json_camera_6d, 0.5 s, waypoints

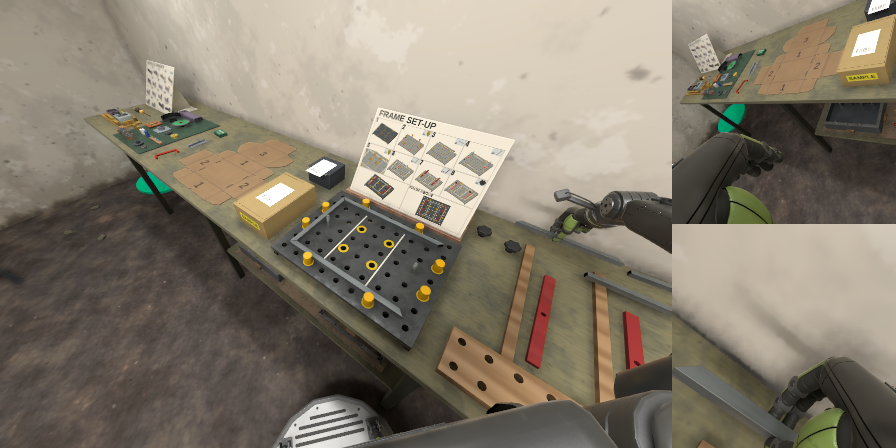R 674 35 684, 0 71 71, 58 -57 58, 10, tips 15 35 125, 24 59 125, 6 60 125, -9 40 60, -21 39 54. L -473 64 234, 0 71 71, 18 70 -70, 96, tips 15 12 123, 21 -106 124, 4 -106 125, -13 -107 122, -28 -104 102. Base. Head -10 45. Camera 1389, 0 -71 -71
{"right": {"position": [0.674, 0.035, 0.684], "rotation": [-0.814, -0.412, 0.410, 0.581, -0.573, 0.578], "gripper": 0.010, "thumb": [0.015, 0.035, 0.125], "index": [0.024, 0.059, 0.125], "middle": [0.006, 0.060, 0.125], "ring": [-0.009, 0.040, 0.060], "little": [-0.021, 0.039, 0.054]}, "left": {"position": [-0.473, 0.064, 0.234], "rotation": [0.984, -0.123, 0.125, 0.176, 0.695, -0.697], "gripper": 0.096, "thumb": [0.015, 0.012, 0.123], "index": [0.021, -0.106, 0.124], "middle": [0.004, -0.106, 0.125], "ring": [-0.013, -0.107, 0.122], "little": [-0.028, -0.104, 0.102]}, "base": [0.000, 0.000, 0.000], "head": [-0.176, 0.784]}

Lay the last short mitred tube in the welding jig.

{"right": {"position": [0.631, -0.008, 0.621], "rotation": [-0.889, -0.326, 0.322, 0.458, -0.626, 0.631], "gripper": 0.000, "thumb": [0.016, 0.052, 0.118], "index": [0.023, 0.051, 0.123], "middle": [0.005, 0.051, 0.122], "ring": [-0.010, 0.040, 0.057], "little": [-0.021, 0.040, 0.052]}, "left": {"position": [-0.473, 0.064, 0.233], "rotation": [0.984, -0.127, 0.124, 0.177, 0.694, -0.698], "gripper": 0.096, "thumb": [0.015, 0.012, 0.123], "index": [0.021, -0.106, 0.124], "middle": [0.004, -0.106, 0.125], "ring": [-0.013, -0.107, 0.122], "little": [-0.028, -0.104, 0.102]}, "base": [0.000, 0.000, 0.000], "head": [-0.163, 0.787]}
